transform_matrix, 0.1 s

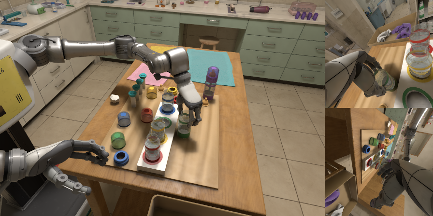R 619 -150 1052, 90 10 -42, -18 97 -16, 78, tips 11 4 134, 25 98 136, 6 98 135, -11 99 131. L 768 226 961, 0 0 -100, -79 61 0, 50, tips 13 -16 134, 26 -82 135, 7 -82 135, -11 -43 71. Base. Camera 858 -357 1499, -24 73 -64, 94 33 2
right matrix: -0.394 -0.182 0.901 0.619 -0.218 0.971 0.101 -0.150 -0.893 -0.157 -0.423 1.052; gripper: 0.078; thumb: 0.011 0.004 0.134; index: 0.025 0.098 0.136; middle: 0.006 0.098 0.135; ring: -0.011 0.099 0.131
left matrix: -0.607 -0.795 0.000 0.768 -0.795 0.607 0.002 0.226 -0.002 0.002 -1.000 0.961; gripper: 0.050; thumb: 0.013 -0.016 0.134; index: 0.026 -0.082 0.135; middle: 0.007 -0.082 0.135; ring: -0.011 -0.043 0.071
base: 0.000 0.000 0.000

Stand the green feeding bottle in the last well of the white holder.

right matrix: -0.394 -0.183 0.901 0.619 -0.219 0.971 0.101 -0.150 -0.893 -0.157 -0.423 1.052; index: 0.025 0.097 0.136
left gripper: 0.048; thumb: 0.013 -0.015 0.134; middle: 0.007 -0.078 0.135
